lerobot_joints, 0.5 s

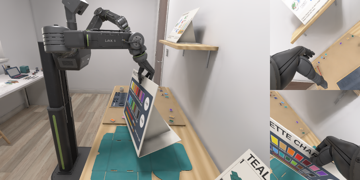R joints 121 70 -119 94 99 -66 11, 519 -378 338, -24 1 -97, 95 21 -23, 0, tips 12 26 104, 16 37 103, 4 37 104, -10 39 103, -23 40 92. L joints -16 138 36 125 99 -54 67, 456 182 460, 0 0 -100, -100 0 0, 81, tips 13 10 103, 18 -89 104, 3 -90 105, -11 -90 102, -24 -88 86. Torso joints 866. Base. Camera 478 -1075 563, 0 93 -36, 100 1 3
{"right_j1.pos": 121.0, "right_j2.pos": 70.4, "right_j3.pos": -119.0, "right_j4.pos": 94.3, "right_j5.pos": 99.0, "right_j6.pos": -65.8, "right_j7.pos": 10.8, "right_grip.pos": 0, "right_thumb_x.pos": 11.8, "right_thumb_y.pos": 26.4, "right_thumb_z.pos": 104.1, "right_index_x.pos": 16.5, "right_index_y.pos": 36.9, "right_index_z.pos": 103.4, "right_middle_x.pos": 4.1, "right_middle_y.pos": 37.4, "right_middle_z.pos": 103.8, "right_ring_x.pos": -10.4, "right_ring_y.pos": 38.8, "right_ring_z.pos": 102.5, "right_little_x.pos": -23.3, "right_little_y.pos": 39.8, "right_little_z.pos": 91.5, "left_j1.pos": -16.0, "left_j2.pos": 137.8, "left_j3.pos": 36.2, "left_j4.pos": 124.9, "left_j5.pos": 99.5, "left_j6.pos": -53.9, "left_j7.pos": 66.8, "left_grip.pos": 100, "left_thumb_x.pos": 12.6, "left_thumb_y.pos": 10.3, "left_thumb_z.pos": 103.3, "left_index_x.pos": 17.8, "left_index_y.pos": -89.0, "left_index_z.pos": 104.3, "left_middle_x.pos": 3.3, "left_middle_y.pos": -89.5, "left_middle_z.pos": 105.3, "left_ring_x.pos": -10.6, "left_ring_y.pos": -90.1, "left_ring_z.pos": 102.1, "left_little_x.pos": -23.7, "left_little_y.pos": -87.9, "left_little_z.pos": 85.8, "t1.pos": 866.0, "forward.pos": 0.0, "left.pos": 0.0, "turn_left.pos": 0.0}

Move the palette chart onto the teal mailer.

{"right_j1.pos": 118.1, "right_j2.pos": 75.5, "right_j3.pos": -119.0, "right_j4.pos": 78.4, "right_j5.pos": 104.4, "right_j6.pos": -67.3, "right_j7.pos": -11.2, "right_grip.pos": 0, "right_thumb_x.pos": 15.9, "right_thumb_y.pos": 43.4, "right_thumb_z.pos": 98.1, "right_index_x.pos": 16.5, "right_index_y.pos": 30.7, "right_index_z.pos": 100.4, "right_middle_x.pos": 4.5, "right_middle_y.pos": 33.6, "right_middle_z.pos": 101.4, "right_ring_x.pos": -10.4, "right_ring_y.pos": 38.6, "right_ring_z.pos": 102.4, "right_little_x.pos": -22.6, "right_little_y.pos": 39.6, "right_little_z.pos": 91.4, "left_j1.pos": -16.1, "left_j2.pos": 137.8, "left_j3.pos": 36.0, "left_j4.pos": 125.1, "left_j5.pos": 99.2, "left_j6.pos": -53.8, "left_j7.pos": 67.0, "left_grip.pos": 100, "left_thumb_x.pos": 12.6, "left_thumb_y.pos": 10.3, "left_thumb_z.pos": 103.3, "left_index_x.pos": 17.8, "left_index_y.pos": -89.0, "left_index_z.pos": 104.3, "left_middle_x.pos": 3.3, "left_middle_y.pos": -89.5, "left_middle_z.pos": 105.3, "left_ring_x.pos": -10.6, "left_ring_y.pos": -90.1, "left_ring_z.pos": 102.1, "left_little_x.pos": -23.7, "left_little_y.pos": -87.9, "left_little_z.pos": 85.8, "t1.pos": 867.3, "forward.pos": 0.0, "left.pos": 0.0, "turn_left.pos": 0.0}
